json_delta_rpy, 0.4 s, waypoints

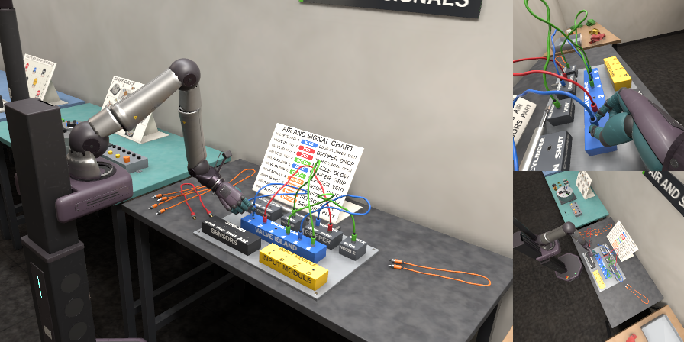R 504 -265 898, 65 -30 -70, -42 -91 0, 2, tips 17 36 124, 16 60 125, 7 45 63, -10 43 56, -22 42 51. Base. Camera -658 -1324 1726, 68 61 -40, 67 -74 2

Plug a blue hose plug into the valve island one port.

{"arm": {"position": {"x": 0.5, "y": -2.9, "z": -2.6}, "rotation": {"roll": 0.3, "pitch": 0.8, "yaw": -0.1}, "grip": 0.01, "thumb": {"thumb_x": 0.0, "thumb_y": 14.0, "thumb_z": -5.0}, "index": {"index_x": 2.3, "index_y": -14.0, "index_z": -4.9}, "middle": {"middle_x": 0.0, "middle_y": 0.0, "middle_z": 0.2}, "ring": {"ring_x": -0.3, "ring_y": 0.3, "ring_z": 0.6}, "little": {"little_x": 0.6, "little_y": -0.5, "little_z": 0.5}}, "base": {"forward": 0.2, "left": -0.2, "turn_left": 0.0}}
